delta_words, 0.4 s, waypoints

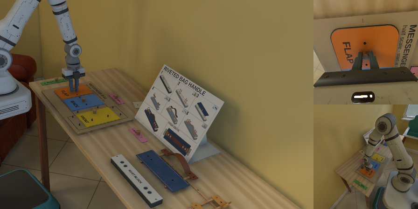R -361 921 1806, 1 100 0, 82 -1 58, 18. Camera 955, 4 47 88, 100 -9 0

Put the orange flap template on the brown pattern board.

R down 2 close 18
